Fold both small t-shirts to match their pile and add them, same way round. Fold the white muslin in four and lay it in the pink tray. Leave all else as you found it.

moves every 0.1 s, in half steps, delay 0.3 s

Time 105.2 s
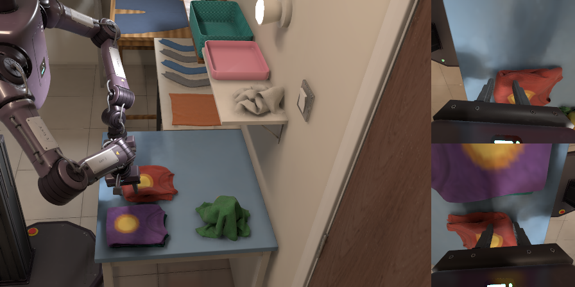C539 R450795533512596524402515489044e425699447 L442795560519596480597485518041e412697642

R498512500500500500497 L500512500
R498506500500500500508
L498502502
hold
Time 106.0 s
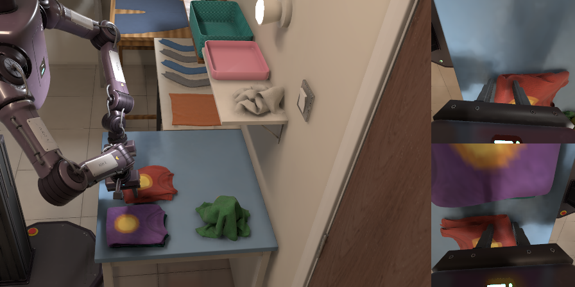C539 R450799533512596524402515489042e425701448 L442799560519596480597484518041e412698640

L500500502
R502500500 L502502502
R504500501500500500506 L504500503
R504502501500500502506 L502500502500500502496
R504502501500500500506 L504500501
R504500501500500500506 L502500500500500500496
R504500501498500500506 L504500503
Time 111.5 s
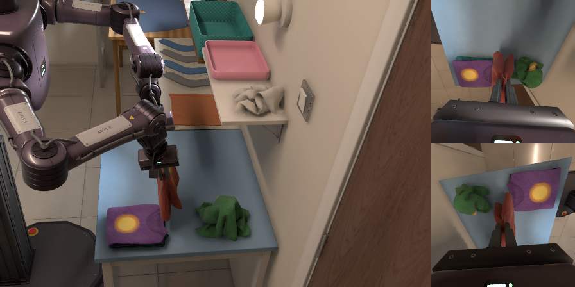C539 R485742499518595525403521491008e422668428 L481742527525595482596479519007e437665607

R508506461501502492500 L508506461499500492500
R504504474501502494500 L504504476501500494500
L501500492
R498500500
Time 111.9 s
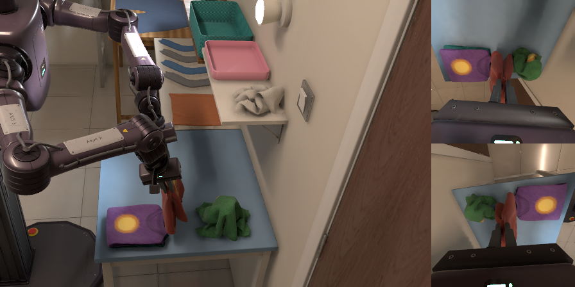C539 R489744488524594526404527492008e415667424 L484744515531594483594473520007e437666596

hold
R498498502
hold
hold
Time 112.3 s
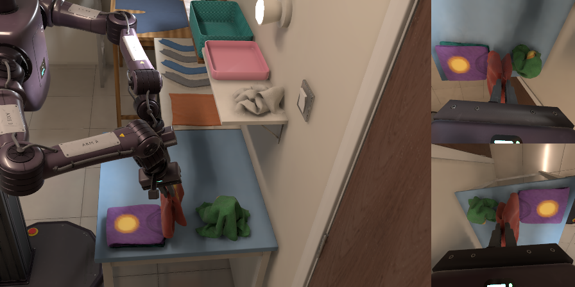C539 R489744486526593526404529492008e413667423 L485744514532593483594471520007e437666594

L496498501
hold
L495498503
hold
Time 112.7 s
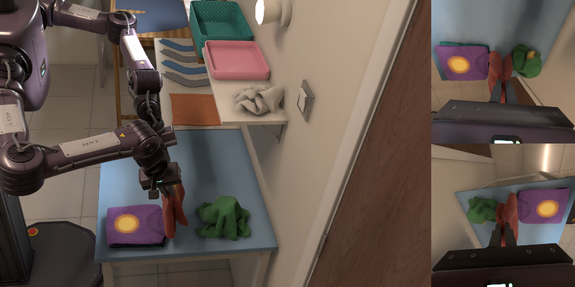C539 R489744486526593526404528492008e413667423 L484744514532593483594471520007e437666594

hold
hold
hold
hold
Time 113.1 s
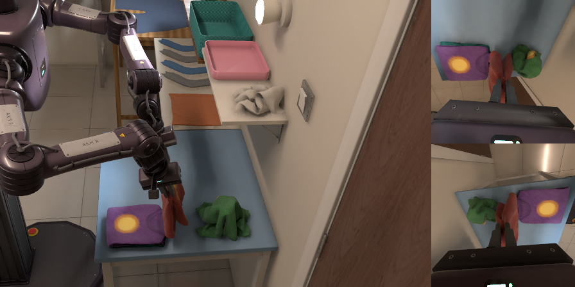C539 R489744486526593526404528492008e414667423 L484744514532593483594471520007e437666594

hold
R494504501500500498500 L496504501501498496500
R492512501501502494500 L492512501499498494500
R488522500502502490500 L486522500500498490500
R482526499502502488500 L484528501502498488500
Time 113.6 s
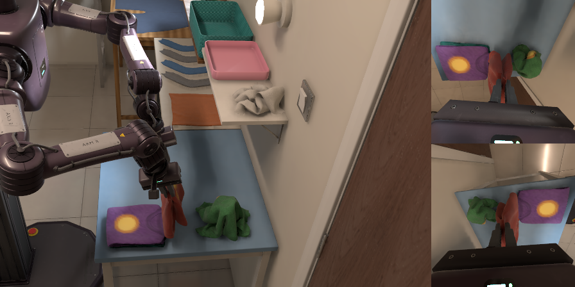C539 R489744486526593526404529492008e413667423 L484744514532593483594471520007e437666594

R478528499502504486500 L480528501502498486500
R476526498502504486500 L476526496502498488500
R474524498502502488500 L474526498502496490500
R472522498502502490500 L472522498502496490500
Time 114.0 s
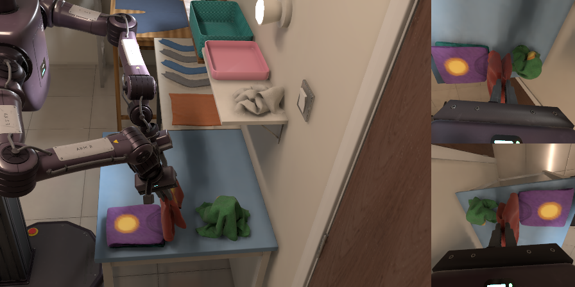C539 R486750486533591526407535494008e408666421 L482750514539591485591464522007e436669595

R470522497501502492500 L470522499502498490500
R468520499501502492500 L466522497502500490500
R468522497502502490500 L466522497502498490500
R468522497502502490500 L468520497499498492500
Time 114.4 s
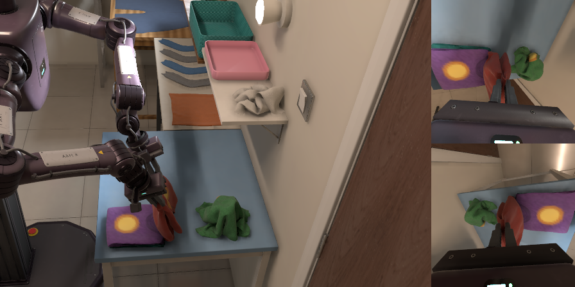C539 R481756485541588526410543497008e402665418 L476755513547587487587457523007e435673594

R470522497501502492500 L470522499501498492500
R472522498501502494500 L472522500501498492500
R472524498501502494500 L472524498501498494500
R470524497501502494500 L472524498501498494500
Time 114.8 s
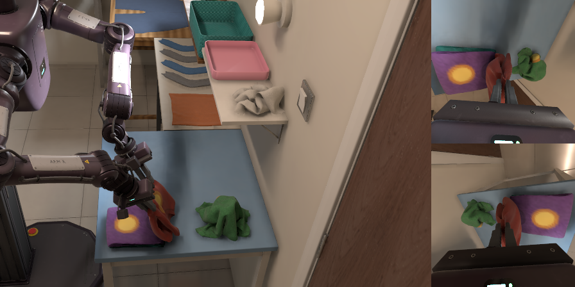C539 R474761484546584527413549498008e397663417 L470761512552584488584451524007e434677592

R472522498501500492500 L472524498501500494500
R472524498501500492500 L472524498501500494500
R472524498501502494500 L472524498501498494500e486536496
R472524498501502494500 L472524498499498494500e481548503
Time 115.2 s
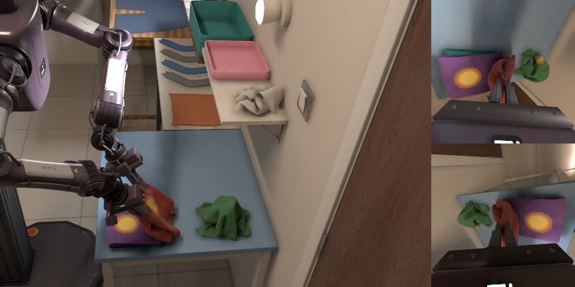C539 R469766483550582527415552500008e395663417 L464766511556582490581447524007e433681589

R472526498501502494500 L472526500501498494500e483544503
R472526498501502494506 L472526500501500494500e482538499
R472524498 L474526498501500494500e482534499
R472526498501500496500 L474526498501498494500e486526496
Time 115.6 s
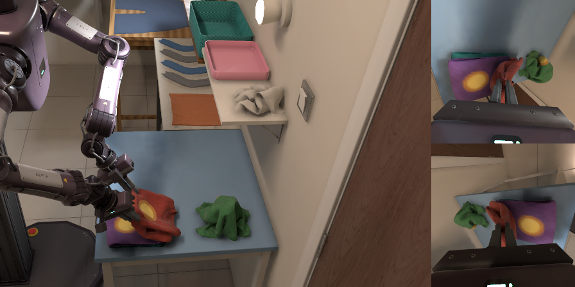C539 R463772482554580527417556501008e395664417 L458772510560580490579444525007e429690589

R474526498499500496500 L474526498e485524494
R474526498499502496500 L474526498501500496500e485524496
R472526500501502496500 L474526498499500496500e487520494
R474524498501500494500 L474524498499498496500e485520492
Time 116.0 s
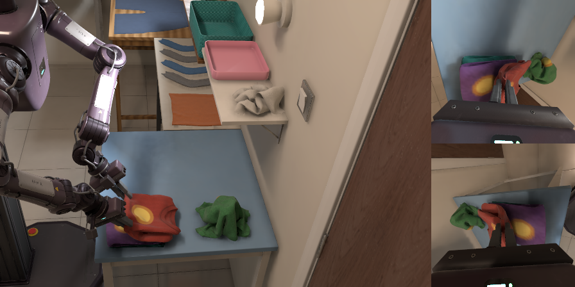C539 R457778481557578527419559502007e396667417 L453778509563577491577441525007e426696588

R474524498501500496500 L472522498501498496500e485520492
R474522498501502496500 L472522498501500496500e485516490
R478518499 L478518499e489512492
R484512499 L484510499500500498500e491510494
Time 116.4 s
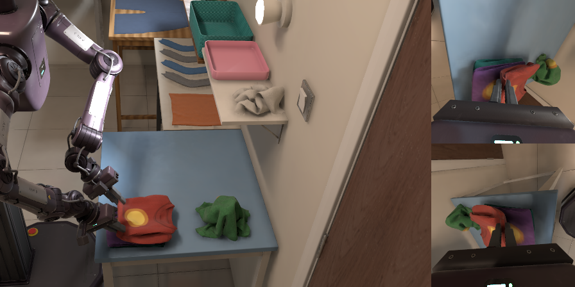C539 R452784480559576527421561502007e397671418 L448784509565576492575439526007e422701587

R490504500 L492504501e494506497
hold
hold
hold
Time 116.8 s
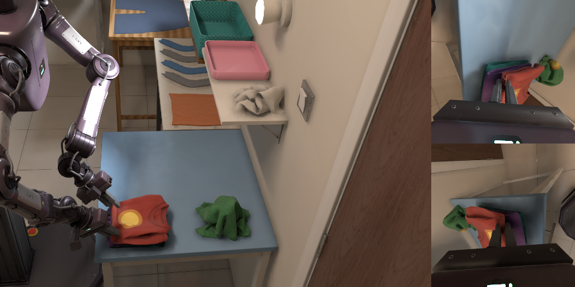C539 R448788480561575526422562503008e397674419 L444788508566575493574437525007e420703587

hold
hold
L498500502
hold
L500500502
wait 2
R498498502500500500510 L498498502500500500505
R500496502500500500512 L498494502500500500512
R498494502 L498494502
R498494502500500500514 L498494502500500500515
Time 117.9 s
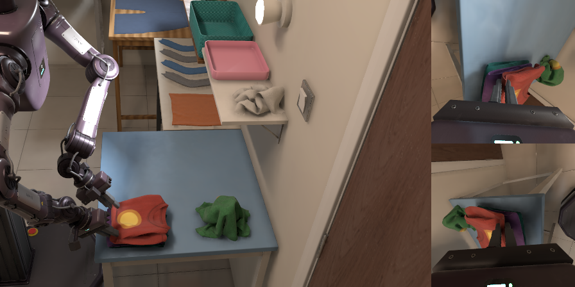C539 R448788480561575526422562503008e397674419 L444788508566575493574437525007e420703587

R496494501 L496494501
R496494501500500502516 L494496501500500502500
hold
R494494501 L494496501498500502503
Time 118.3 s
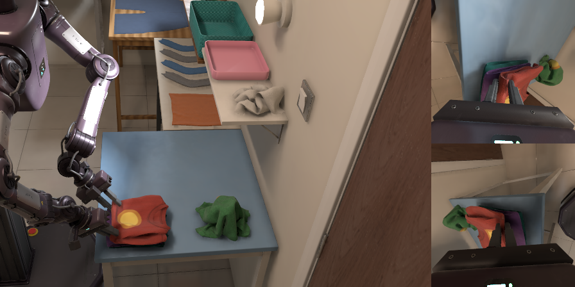C539 R448787480560575526422562503007e397673418 L444787508566575493574438525022e420704587

R484494501499498504500 L484496497497502504500
R472496500498496510500 L472496496499502508500
R464492494498496514500 L464492498498504514500
R463484488497496518503 L461484504497504518500
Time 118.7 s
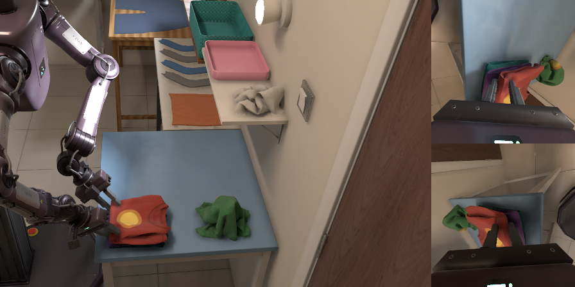C539 R446786480558577526420560502023e396671418 L442786508564576491576440525025e420704588

R474472486497496520500 L465472515499504520500
R486460486497496520505 L474460524499504520503
R494458485496496515500 L483460532499504518500e482524540
R502464488496498512500 L486464534500502514506
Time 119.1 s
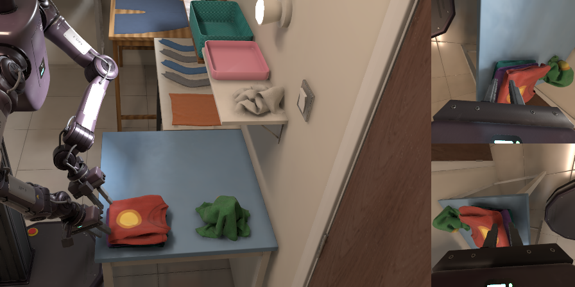C539 R440783477548584527413550499026e393663416 L434783508553584489583450524025e418708594

R506468489496498510500 L490468537502502511500
R506468489497498508504 L492470537502502511500e456536519
R507472491497498508500 L496472536503502509500e446542512
R507476493497498508500 L497474532501502508500e413558502
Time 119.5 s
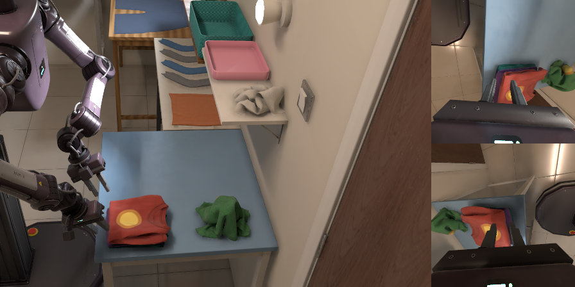C539 R440775474538589525409540496028e388654415 L431775516543589487589460522031e412714602

R509476493497498506500 L502476537501500508504e370572490
R511476494497498506500 L507478548503500509500e349564472
R511480494497498506500 L505484545505500507500e379538471
R505488497499500504503 L500492526503500505500e444514493
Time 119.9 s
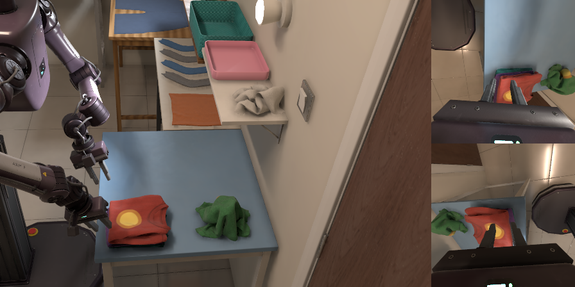C539 R442769472533591523407536493032e385650415 L432769523536592487592467520035e392727604

Le490502515
Le502500525
hold
R498498502498500500505 L498498502500500498503e499502520
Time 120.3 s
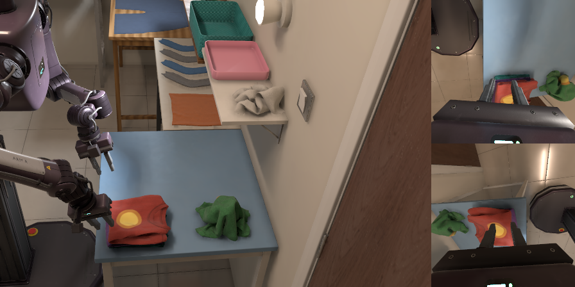C539 R443766471530592523406533493032e385650415 L432767529532594489594471519035e375732602

R502494498498500502500 L503492517500500502500e475506506
R513486496497498506500 L512484542499502506500e441508474
R513486496 L510486538499502506500e449504476
R506492499500500502500 L503496519e479500503
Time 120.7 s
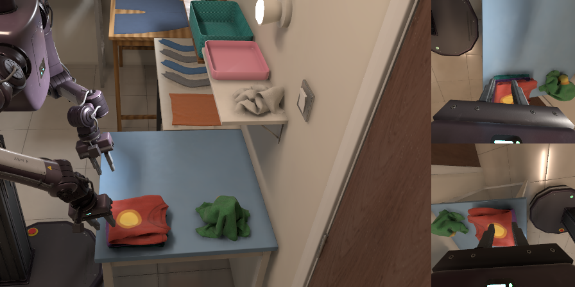C539 R444766471530593522406532493037e385650415 L433766531531594489594471519035e372733605

L499498506502500500500e499498520
Le502498523
Le504500523
R498498502 L499498504
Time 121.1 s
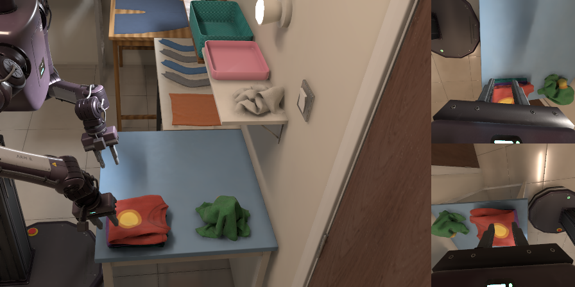C539 R446764470527594522405530492037e385650415 L435765536528595489595474518038e365733604

R508494499499498504500 L508494524499500504500e481500493
R521490497497498506503 L519490548501500508503e461502467
R523490498497498506500 L518490551501500508500e464500458
R516492499497500506500 L514494539501502504500e479500464
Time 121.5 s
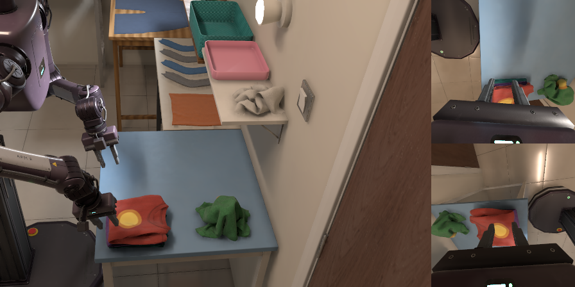C539 R447764470526594522405529491037e386651415 L436764538527596489595475518038e363733606

R508496501 L508496524e495500481
R502498500 L502498511500500500500e501500494
Le502500500
hold
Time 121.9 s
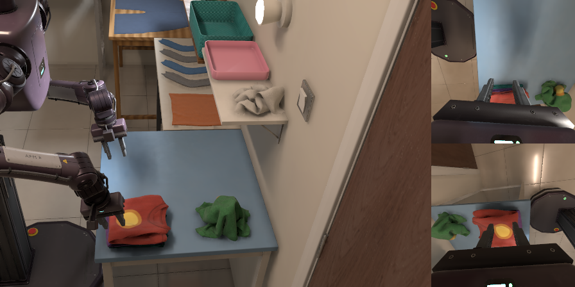C539 R451763469523595520404525490040e388654415 L439763546523597490596479517041e357733598

hold
R498498502
hold
hold
R507498505498494498500 L496500510
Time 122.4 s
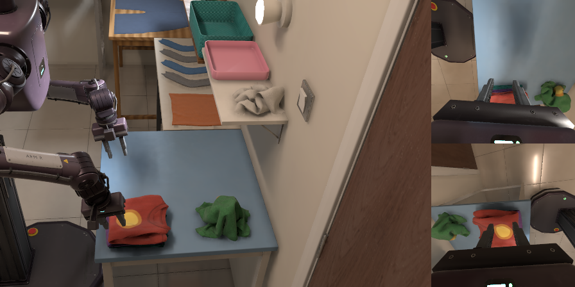C539 R451763469523595520404525490040e388654415 L439763546523597489596479517041e357733598

R519498511495488495504 L497500520500498500500
R532498517493482495500 L497500530
R541500521491476493506 L498498540498496502500
R547500522489472492500 L497500544
R545500521487472492509 L497500546498496500500
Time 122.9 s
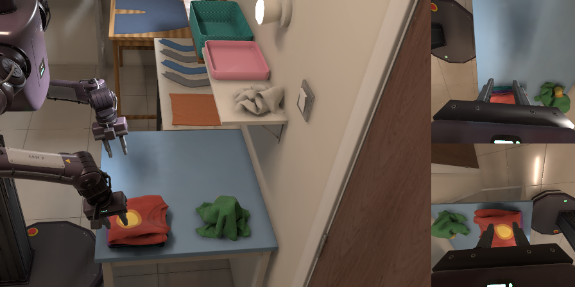C539 R454763470524595519405527484040e391657416 L439763549523597490596479518041e355733599

R545500523487472490500 L499498546498496500500
R545502523487472490503 L498498548498496500500
R545502521487472490500 L496500548
R545502521489472492503 L498500548498498500500
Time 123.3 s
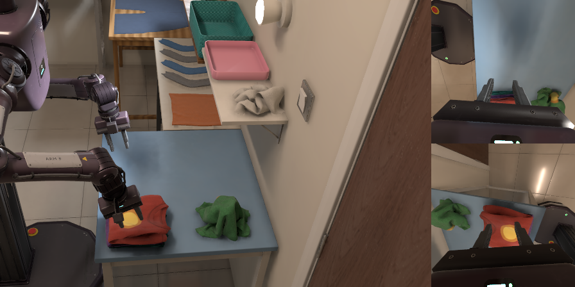C539 R465763475525595516412530462049e399664418 L439763558523597489596480521041e348732595

R543502523489472492500 L498498548498496500500
R539502520489474490500e535518520 L497498546498496500500
R522500514493484495500 L497500530e491496491
Le494500515
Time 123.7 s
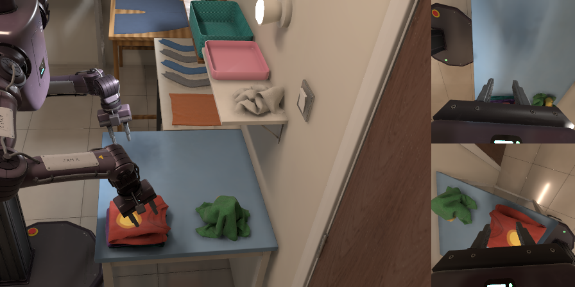C539 R475764480528595514425531442055e407671421 L439763569523597487595481523041e344730589

R498498502 Le496504526
Le496502526
R505500505498496498503 L496498512
R524502514493484493500 L497498530498498500500
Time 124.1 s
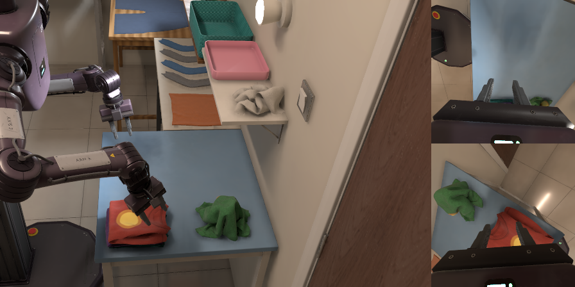C539 R480765482530595513432530433055e410672423 L439763574523596487595481525041e341729590

R530502517491480493500 L498500536e493496481
R517500511494488497500 L499500522500498500500e495500507
Le496504526
Le497504532
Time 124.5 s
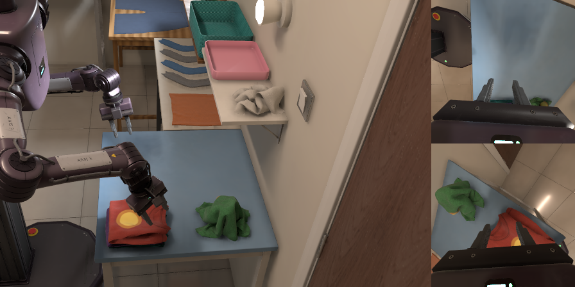C539 R483765483532594512438530427055e413674424 L439763577523596486595481526041e340728588

Le499504530
Le504504529
Le506504527
R503500505498496498500 L499500508e505502517
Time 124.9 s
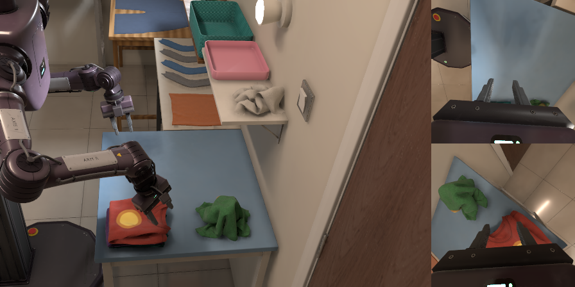C539 R484765484532594512441529425058e414674425 L439763579523596487595481526041e338729594

R520502513494486497500 L500498526498498500500e500498490
R533506519488476496500 L499498544
R539512522486472496500 L498500552498496500500
R535514520488476496500 L497500546498496500500e503498466
